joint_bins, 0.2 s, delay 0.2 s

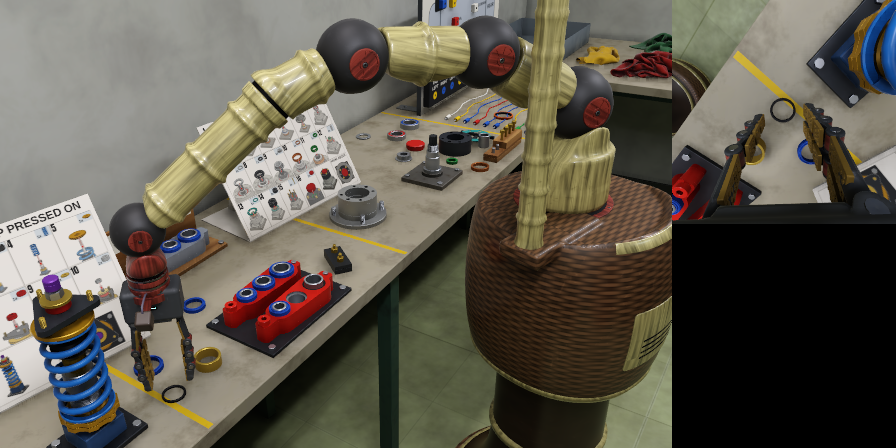R joints -70 59 14 53 0 53 101, 298 736 52, 0 0 -100, 51 86 0, 55. Torso joints 258. Base. Camera -576 1043 799, 69 -54 -48, -64 -77 -5

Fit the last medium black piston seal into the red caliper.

128 130 128 127 128 126 128 106 128 128 128 128
